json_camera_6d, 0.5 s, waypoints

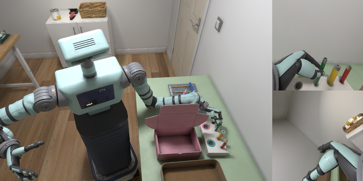R -309 211 549, 99 -15 -1, 10 73 -68, 81, tips 13 -10 103, 18 89 104, 3 90 105. L 490 198 1046, 15 95 -28, -99 14 -3, 1, tips 13 -30 105, 13 -50 106, 5 -37 56. Base. Camera 1804, -2 -70 -72
{"right": {"position": [-0.309, 0.211, 0.549], "rotation": [-0.114, -0.669, -0.735, 0.104, 0.728, -0.678], "gripper": 0.081, "thumb": [0.013, -0.010, 0.103], "index": [0.018, 0.089, 0.104], "middle": [0.003, 0.090, 0.105]}, "left": {"position": [0.490, 0.198, 1.046], "rotation": [-0.011, -0.279, -0.960, -0.989, 0.143, -0.030], "gripper": 0.001, "thumb": [0.013, -0.030, 0.105], "index": [0.013, -0.050, 0.106], "middle": [0.005, -0.037, 0.056]}, "base": [0.000, 0.000, 0.000]}

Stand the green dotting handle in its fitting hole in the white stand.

{"right": {"position": [-0.309, 0.211, 0.549], "rotation": [-0.114, -0.669, -0.734, 0.104, 0.727, -0.679], "gripper": 0.081, "thumb": [0.013, -0.010, 0.103], "index": [0.018, 0.089, 0.104], "middle": [0.003, 0.090, 0.105]}, "left": {"position": [0.491, 0.213, 1.061], "rotation": [0.002, -0.287, -0.958, -0.990, 0.132, -0.042], "gripper": 0.000, "thumb": [0.013, -0.036, 0.103], "index": [0.014, -0.043, 0.104], "middle": [0.005, -0.037, 0.056]}, "base": [0.000, 0.000, 0.000]}
